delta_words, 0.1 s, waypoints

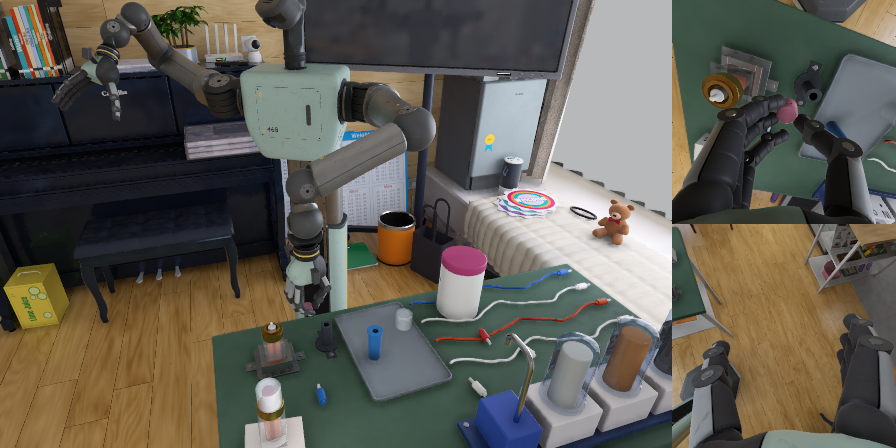R -673 293 1189, -21 73 -65, -97 -24 4, 126, tips 0 -75 145, 23 74 147, 0 74 147, -23 74 147. L -77 685 830, -2 100 0, 88 2 48, 16, tips 0 20 144, 23 -8 147, 0 -14 147, -23 1 144. Base. Camera 838, -1 48 87, 100 1 0

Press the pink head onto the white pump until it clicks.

R down 1 tipaway 0 L left 23 up 4 near 15 ccw 4 close 14t500493497i500505498m500507498r500500500 B500500500
